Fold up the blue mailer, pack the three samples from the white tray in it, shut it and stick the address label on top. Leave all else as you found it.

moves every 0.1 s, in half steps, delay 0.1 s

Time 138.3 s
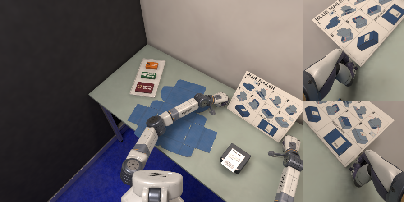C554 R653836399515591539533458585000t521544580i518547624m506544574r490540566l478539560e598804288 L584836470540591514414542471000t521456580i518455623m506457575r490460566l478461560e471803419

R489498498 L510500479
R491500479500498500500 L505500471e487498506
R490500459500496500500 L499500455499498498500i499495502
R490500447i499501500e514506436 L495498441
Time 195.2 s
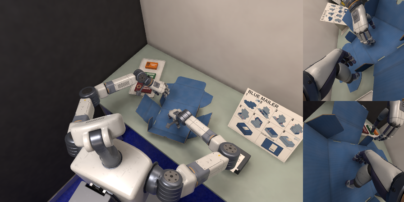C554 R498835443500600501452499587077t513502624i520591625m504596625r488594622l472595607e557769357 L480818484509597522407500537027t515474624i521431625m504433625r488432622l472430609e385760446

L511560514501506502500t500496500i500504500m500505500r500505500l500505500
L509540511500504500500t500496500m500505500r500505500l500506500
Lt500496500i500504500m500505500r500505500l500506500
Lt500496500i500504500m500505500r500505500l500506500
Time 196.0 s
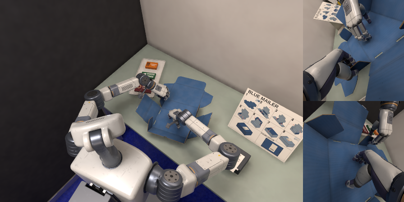C554 R498835443500600501452499587077t513502624i521591625m504596624r488594622l472595607e557769357 L481826485510597522408500540007t515464624i521440625m504445625r488444622l472444610e389764445

L505504504t500496500i500504500m500505500r500505500
Lt499495500i500504500r500504500
L504502499t499500499i500504500m500500499
L497494485506500498500t500501499i500504500
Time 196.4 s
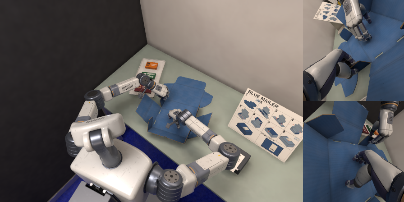C554 R498835443500600501452499587077t513502624i521591625m504596625r488594622l472595607e557769357 L482826485510597522408500540002t515463625i521445625m504447626r488449622l472447609e389764445

L491486468511500495500t500498499i500503500m500502499r500501500l501502500
L482488454515500493500t502481494i499506497m501506498r500503499l501504500e432486499
L481494448515500493500t504467486i499513493m501510496r501505498
L480502447516500495500t507458477i499518490m501512493r501507497
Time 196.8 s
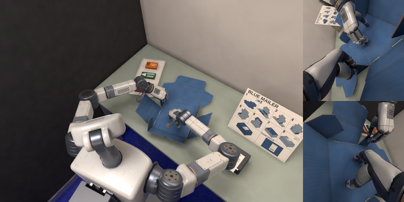C554 R498835443500600501452499587077t513501624i521591625m504596624r488594622l472595607e557769357 L479823479513594530408500540000t513462624i521448625m504448625r487449622l473449610e381763445

L482510443515500493500m501513493
L481522441513500494500
R509538492 L482532443513500494500r502507497
R509520492 L483540449509500496500t511460477
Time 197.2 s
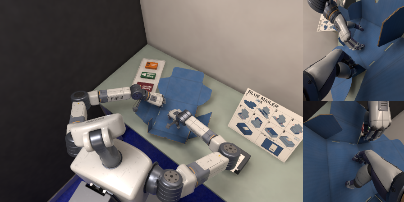C554 R497835442500600501451499587077t513500624i522590625m505595625r488594622l472595607e557769357 L475823468519588544408500540000t510460624i519448624m501449625r487449622l473450610e368762443

R510502493 L488544460503500498500l500501499
R507498496 L493538474498500501500
L495530489497500502500t510460477m503511494r501506497
R501500502t501498500i500501500
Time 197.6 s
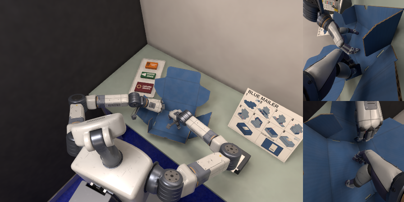C554 R498835441500600500451500587076t514502624i521593625m504594625r488594622l472595607e558769356 L475825462521586547409500541000t511460624i519447625m501449625r488450622l472450609e365765441

hold
hold
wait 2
R502504503
R503504505 L496522501
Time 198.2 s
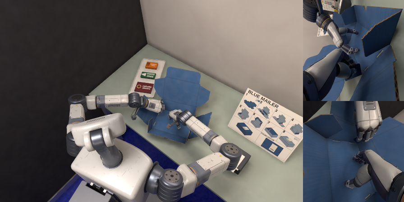C554 R498835441500600500451500587078t515500624i521593625m504594625r488594622l472595607e558769356 L475825462521585547409500541000t510460624i519447625m501449625r488450622l472450609e364765441

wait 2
R499502503
hold
L494522499495498503500
L492522495495496503500
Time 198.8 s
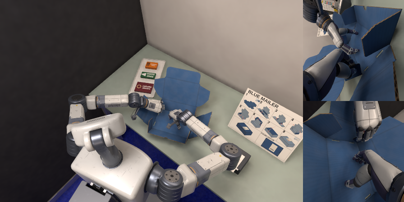C554 R499835441500600500451500587078t515500624i521593625m504594625r488594622l472595607e558769356 L475825462521585547409500541000t510460624i519447625m501449625r488450622l472450609e364765440

L490522492495494503500
L491522489495492503500
L492520491
hold
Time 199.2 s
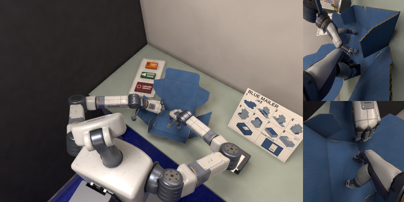C554 R499835441500600500451500587078t515500624i521593625m504594625r488594622l472595607e558769356 L474826461520586548408500538000t510460623i519447625m501449625r488450622l472450609e364766440

Lt510461478i500520490m504512494r501505498
L494516499496498501500
hold
Li498520489m497514492
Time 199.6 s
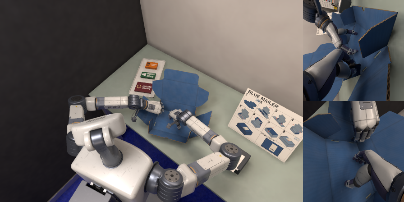C554 R499835441500600500451500587078t515500624i521593625m504593625r488594622l472595607e558769356 L473826461520585548407500537000t512459624i521447625m508448625r488450622l473450609e363767439

L497514499
R500506500m499500501
R500524500
R500540500 L497514499495498503500
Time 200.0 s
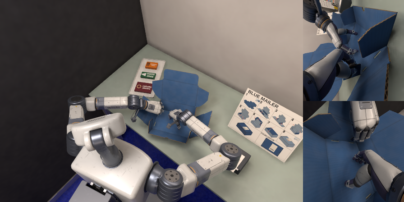C554 R499835442500600500451500587078t515500624i521593625m504593625r488594622l472595607e558769356 L473826461520586548407500537000t512459624i522447625m507448625r488449622l473450609e363767439

R502542499 L499512503493496504500
R504542495 L500508507489494505500l502502499
Rt501504501m500505502 L504502517479494509500
Rt501505501m500506502 L504498524467496512500
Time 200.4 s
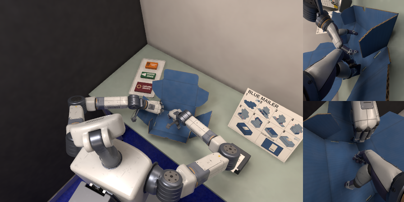C554 R498835442500600501451499587079t515497624i521593625m504589624r488594622l472595607e557770356 L473826461518587547407500535000t512460624i522447625m507448625r488449622l473449609e364766440

Ri499500500m500507502 L506496527461498513500
Rt501506501m500507502 L504496528459498514500e539476520
Rm500508502 L507498529459498514500t510461477i498519490m499515491r501507497l502502499
Rt501507501m500509502 L505498530459498514500
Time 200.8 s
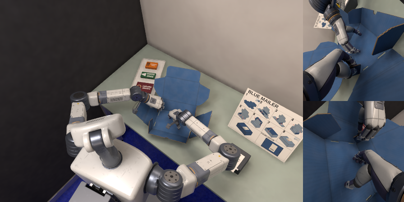C554 R498835442500600501451499587079t515498624i521594625m504590624r488594622l472595607e557770356 L474824464510596527406500534000t512460624i522448624m507448625r488449622l473449609e370762443

L505498530459498514500m500514492l502502499
Rt501507501m500510502 L506500532459498514500m502511494l502501499
Rt501508501m500510502 L507500533459498514500
Rm500511502 L507502529464500514500
